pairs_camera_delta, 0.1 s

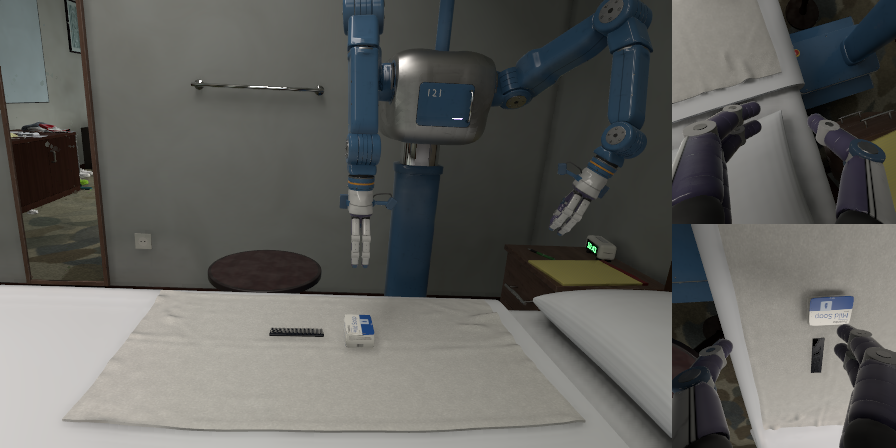R 50 62 1049, -4 96 26, 3 26 -96, 116, tips 0 -67 146, 12 66 147, -12 66 147. L 547 -2 1116, -45 80 40, 32 -27 91, 52, tips 0 35 145, 12 -34 147, -12 -33 147. Camera 1101, 5 -96 -27

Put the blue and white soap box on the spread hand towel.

R: position x=-4 y=-43 z=+33 rotation rx=+1.0 ry=-0.1 rz=+0.4 grip=+1 thumb thumb_x=+0 thumb_y=+0 thumb_z=+1 index index_x=+0 index_y=+1 index_z=+0 middle middle_x=+0 middle_y=+1 middle_z=+0 | L: position x=+0 y=+0 z=+0 rotation rx=-0.1 ry=+0.0 rz=+0.0 grip=+1 thumb thumb_x=+0 thumb_y=+0 thumb_z=+0 index index_x=+0 index_y=-1 index_z=+0 middle middle_x=+0 middle_y=+0 middle_z=+0
